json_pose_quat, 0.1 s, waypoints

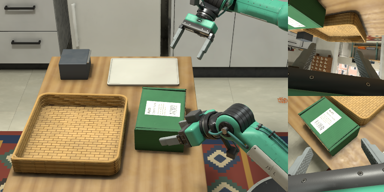R 533 -108 213, 50 57 -66, 77 -63 4, 100. L 599 322 201, 65 -51 -57, 62 78 0, 80. Base. Camera 674 1293 999, 0 -82 -57, -100 0 -1
{"right": {"position": [0.533, -0.108, 0.213], "rotation": [0.161, -0.819, -0.398, -0.382], "gripper": 0.100}, "left": {"position": [0.599, 0.322, 0.201], "rotation": [0.440, 0.292, 0.836, -0.151], "gripper": 0.080}, "base": [0.000, 0.000, 0.000]}

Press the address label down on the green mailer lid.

{"right": {"position": [0.502, -0.145, 0.229], "rotation": [0.155, -0.840, -0.343, -0.390]}, "left": {"position": [0.600, 0.322, 0.201], "rotation": [0.440, 0.291, 0.836, -0.150]}}
